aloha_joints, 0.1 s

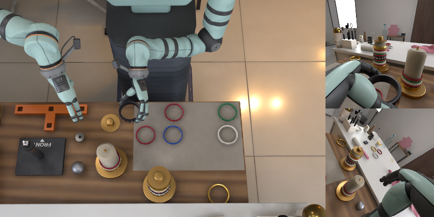R joints 82 84 -62 127 99 -76 70, 445 -207 312, 0 0 -100, 94 34 0, 81, tips 13 -10 103, 18 89 104, 3 90 105. L joints 18 0 -58 110 -9 -104 147, 394 -72 111, 53 -51 -67, -74 -67 -8, 68, tips 13 0 105, 17 -81 105, 4 -80 106. Torso joints 301. Base. Camera 848 33 1283, -37 0 -93, 1 100 0
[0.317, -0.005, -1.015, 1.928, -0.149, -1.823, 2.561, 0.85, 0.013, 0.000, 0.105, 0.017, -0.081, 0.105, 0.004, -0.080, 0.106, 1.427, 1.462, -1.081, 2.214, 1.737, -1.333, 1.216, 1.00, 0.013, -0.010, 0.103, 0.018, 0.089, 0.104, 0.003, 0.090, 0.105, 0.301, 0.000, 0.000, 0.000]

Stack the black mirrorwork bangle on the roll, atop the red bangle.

[0.453, -0.023, -0.944, 1.925, -0.003, -1.820, 2.468, 0.66, 0.014, -0.014, 0.105, 0.017, -0.071, 0.106, 0.004, -0.077, 0.106, 1.428, 1.463, -1.081, 2.216, 1.736, -1.333, 1.218, 1.00, 0.013, -0.010, 0.103, 0.018, 0.089, 0.104, 0.003, 0.090, 0.105, 0.301, 0.000, 0.000, 0.000]
